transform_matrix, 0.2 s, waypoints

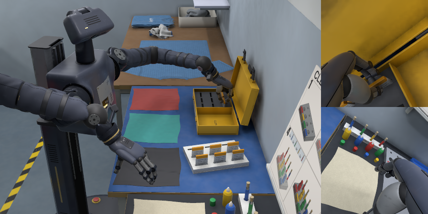R 367 -395 211, 0 0 -100, 100 0 0, 96, tips 15 -12 123, 21 106 124, 4 106 125, -13 107 122, -28 104 102. L 560 425 64, 1 4 -100, -97 -25 -2, 6, tips 15 -36 124, 24 -56 125, 6 -57 125, -10 -43 56, -22 -42 51. Base. Camera 681 -1268 946, -22 85 -48, 97 25 -1
right matrix: 0.000 1.000 0.000 0.367 1.000 0.000 0.001 -0.395 0.001 0.000 -1.000 0.211; gripper: 0.096; thumb: 0.015 -0.012 0.123; index: 0.021 0.106 0.124; middle: 0.004 0.106 0.125; ring: -0.013 0.107 0.122; little: -0.028 0.104 0.102
left matrix: 0.246 -0.969 0.012 0.560 -0.969 -0.245 0.037 0.425 -0.033 -0.021 -0.999 0.064; gripper: 0.006; thumb: 0.015 -0.036 0.124; index: 0.024 -0.056 0.125; middle: 0.006 -0.057 0.125; ring: -0.010 -0.043 0.056; little: -0.022 -0.042 0.051
base: 0.000 0.000 0.000

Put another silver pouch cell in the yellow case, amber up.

right matrix: 0.000 1.000 0.000 0.367 1.000 0.000 0.000 -0.395 0.000 0.000 -1.000 0.211
left matrix: 0.246 -0.969 0.012 0.560 -0.969 -0.245 0.037 0.425 -0.033 -0.021 -0.999 0.063; gripper: 0.013; thumb: 0.015 -0.032 0.124; index: 0.024 -0.061 0.125; middle: 0.006 -0.062 0.125; ring: -0.010 -0.042 0.056; little: -0.021 -0.041 0.051
